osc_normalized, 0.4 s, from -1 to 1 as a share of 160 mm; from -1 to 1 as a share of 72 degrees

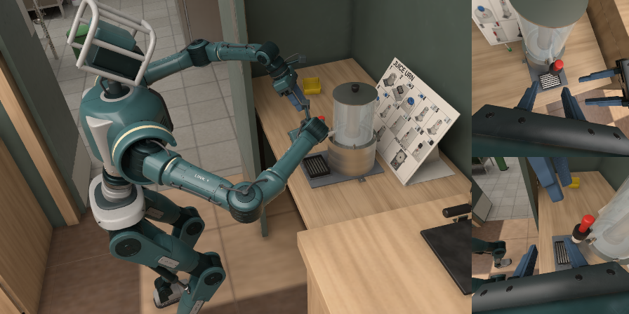R 552 -181 223, 20 76 -62, 98 -11 17, 53. L 597 -88 277, 39 -32 -87, -61 -79 2, 45. Base. Camera 23 -1208 1080, 21 75 -63, 93 -36 -12

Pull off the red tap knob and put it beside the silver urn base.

[0.341, -0.031, -0.055, 0.135, 0.080, -0.234, 0.04, 0.121, -0.152, -0.028, -0.009, -0.031, -0.037, 0.18, 0.000, 0.000, 0.000]
